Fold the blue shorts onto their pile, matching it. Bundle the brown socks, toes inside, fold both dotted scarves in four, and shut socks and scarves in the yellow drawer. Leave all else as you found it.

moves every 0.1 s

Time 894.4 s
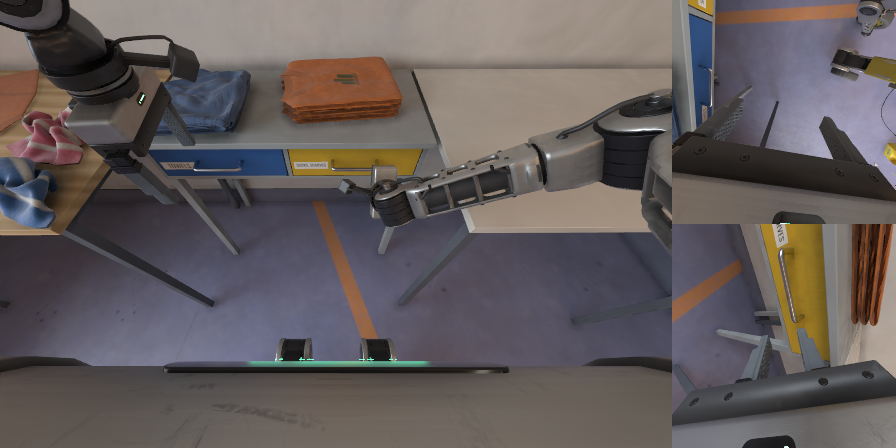C557 R527613355499560580500420560036e586540302 L440565317500600508507508401105e381522273 E500557

R515468474488500500500
R516467475487500499513
R516468476487500499500
R516471477487500500507
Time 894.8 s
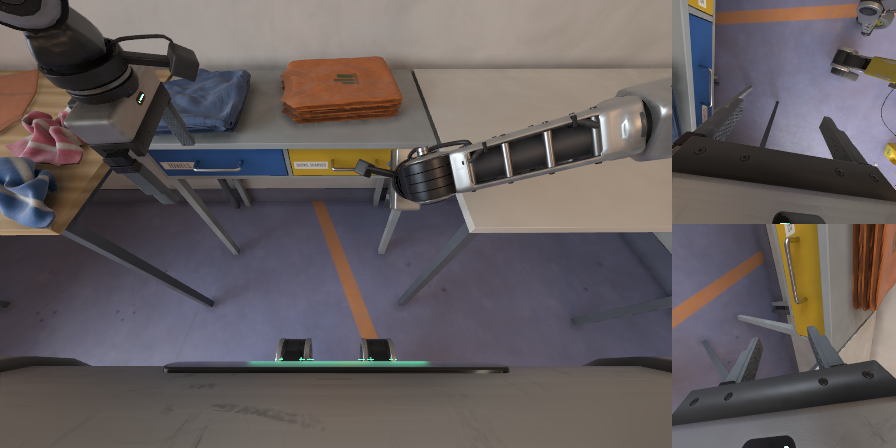C557 R533599344500573568499432573062e597525298 L440565317500600508507508401105e381522273 E500557

R515474478487501500500
R515475479487501500508
R516476480487500500500
R517476481487500500508
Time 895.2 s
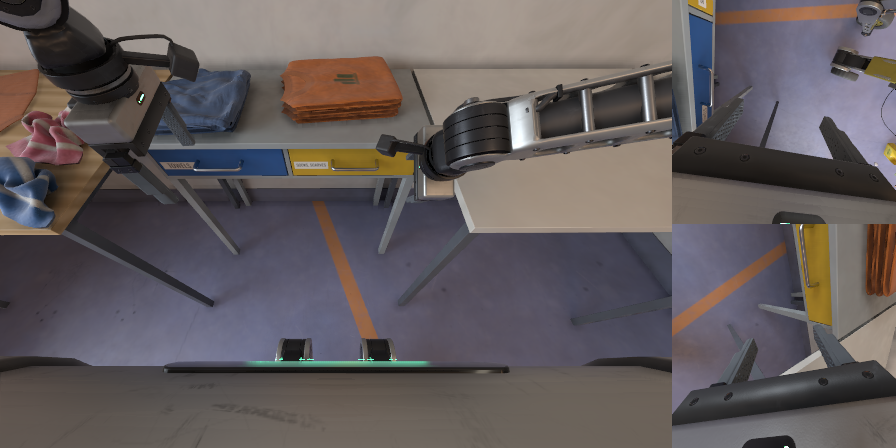C557 R541587333500586551500449586085e606515290 L440565317500600508507508401105e381522273 E500557

R517476481487500500500e517480479
R517476481487500500507
R517477482487500500500
R518477482487500500508
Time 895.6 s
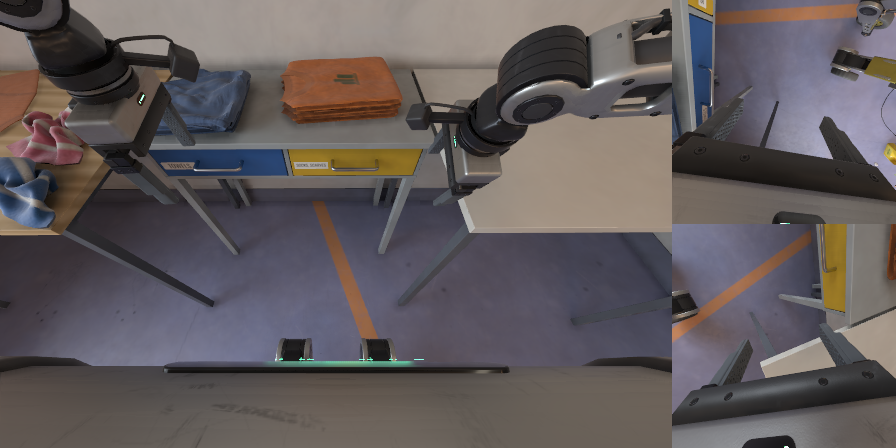C557 R549577325499594533499467594100e613508281 L440565317500600508507508401105e381522273 E500557

R519478483487500500500
R519478484487500500506
R517481487488500500500
R514484490490500500500 L499500500
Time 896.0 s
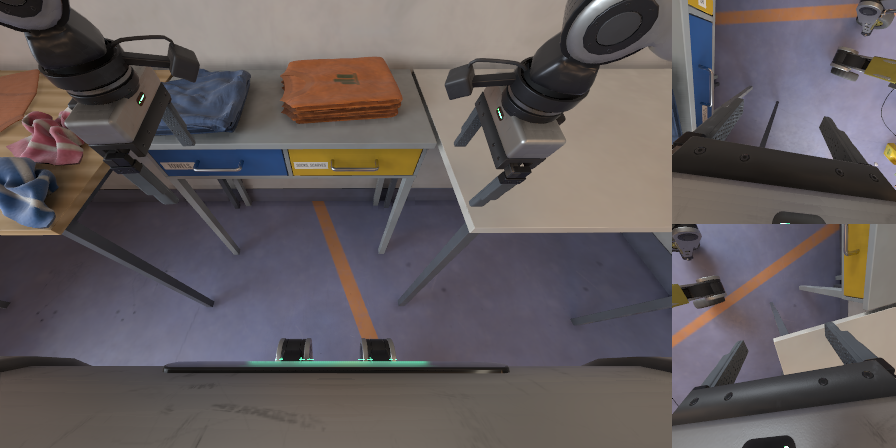C557 R556568319499599516499484599106e618507273 L440565317500600508507508401105e381522273 E500557

R510489492493500499500
R507492495495501499500
R504496498
hold
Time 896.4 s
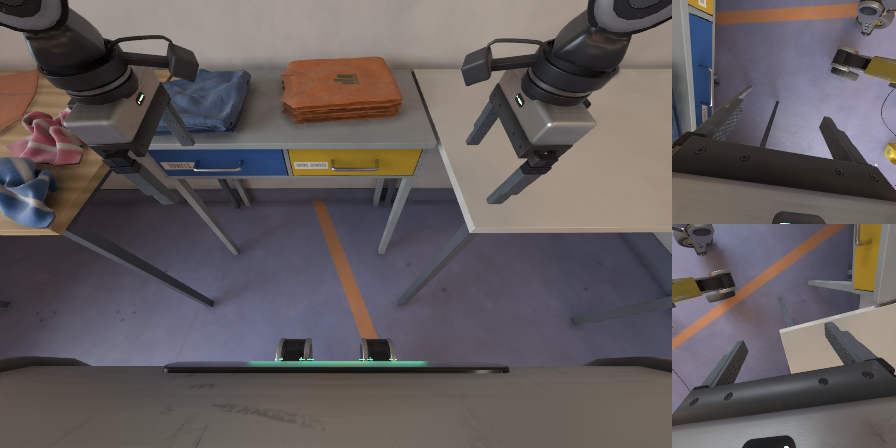C557 R559565317500600509500491600106e619506271 L440565316500600508507508401105e381522272 E500557

hold
hold
hold
hold
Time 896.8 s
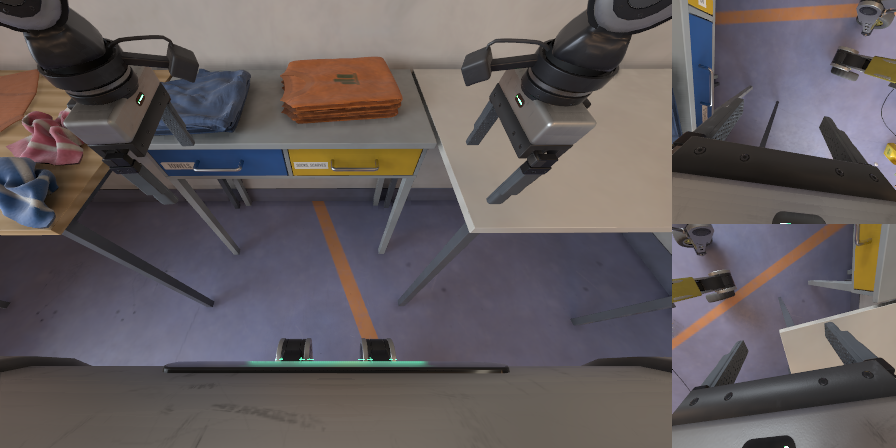C557 R559565317500600510500490600106e619506271 L440565317500600508507508401105e381522272 E500557

hold
hold
hold
hold
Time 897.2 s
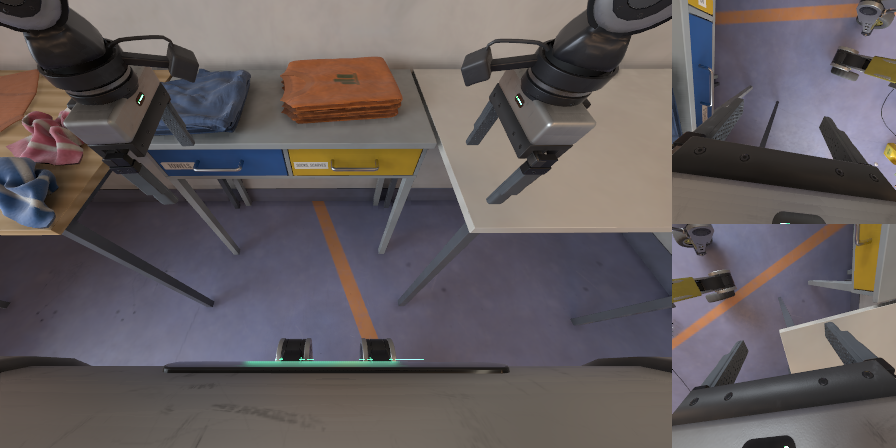C557 R559565317500600510500490600106e619506271 L440565317500600508507508401105e381522272 E500557

done
